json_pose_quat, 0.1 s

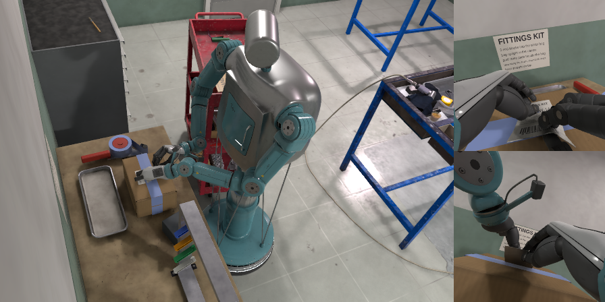R 426 -105 160, 84 31 -44, 52 -27 81, 0, tips 15 42 124, 21 55 125, 5 53 125. L 501 -99 142, 26 -58 -77, -96 -7 -27, 8, tips 16 -36 124, 22 -59 125, 4 -59 125. Base. Camera 854 954 1526, -40 -55 -73, -86 49 11
{"right": {"position": [0.426, -0.105, 0.160], "rotation": [0.197, 0.627, 0.570, 0.493], "gripper": 0.000, "thumb": [0.015, 0.042, 0.124], "index": [0.021, 0.055, 0.125], "middle": [0.005, 0.053, 0.125]}, "left": {"position": [0.501, -0.099, 0.142], "rotation": [0.118, 0.658, -0.673, 0.316], "gripper": 0.008, "thumb": [0.016, -0.036, 0.124], "index": [0.022, -0.059, 0.125], "middle": [0.004, -0.059, 0.125]}, "base": [0.000, 0.000, 0.000]}

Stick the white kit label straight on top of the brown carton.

{"right": {"gripper": 0.009, "thumb": [0.015, 0.034, 0.124], "index": [0.021, 0.061, 0.125], "middle": [0.005, 0.060, 0.125]}, "left": {"position": [0.501, -0.098, 0.139], "rotation": [0.117, 0.659, -0.673, 0.314], "gripper": 0.012, "thumb": [0.013, -0.032, 0.124]}}
